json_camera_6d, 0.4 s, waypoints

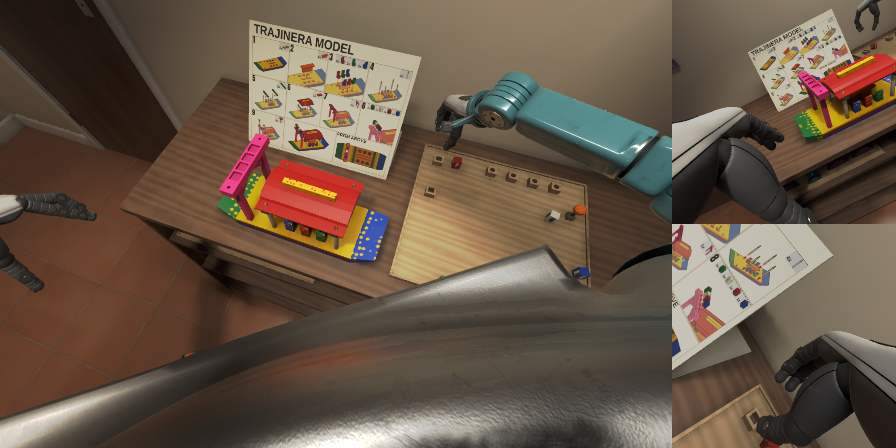R 258 -210 709, 0 43 90, -7 -90 43, 42, tips 15 18 124, 22 75 126, 4 75 125. L -415 36 450, 29 50 82, -27 86 -43, 96, tips 15 12 123, 21 -106 124, 4 -106 125. Base. Head -17 63. Camera 680, 0 -45 -89
{"right": {"position": [0.258, -0.210, 0.709], "rotation": [-0.998, 0.059, -0.033, -0.068, -0.902, 0.425], "gripper": 0.042, "thumb": [0.015, 0.018, 0.124], "index": [0.022, 0.075, 0.126], "middle": [0.004, 0.075, 0.125]}, "left": {"position": [-0.415, 0.036, 0.450], "rotation": [0.920, 0.095, -0.381, -0.269, 0.860, -0.434], "gripper": 0.096, "thumb": [0.015, 0.012, 0.123], "index": [0.021, -0.106, 0.124], "middle": [0.004, -0.106, 0.125]}, "base": [0.000, 0.000, 0.000], "head": [-0.301, 1.099]}

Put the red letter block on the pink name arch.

{"right": {"position": [0.328, -0.199, 0.766], "rotation": [-0.994, -0.101, 0.050, 0.113, -0.898, 0.426], "gripper": 0.042, "thumb": [0.015, 0.017, 0.124], "index": [0.022, 0.075, 0.125], "middle": [0.004, 0.075, 0.125]}, "left": {"position": [-0.415, 0.036, 0.450], "rotation": [0.920, 0.094, -0.381, -0.267, 0.861, -0.434], "gripper": 0.096, "thumb": [0.015, 0.012, 0.123], "index": [0.021, -0.106, 0.124], "middle": [0.004, -0.106, 0.125]}, "base": [0.000, 0.000, 0.000], "head": [-0.299, 1.096]}
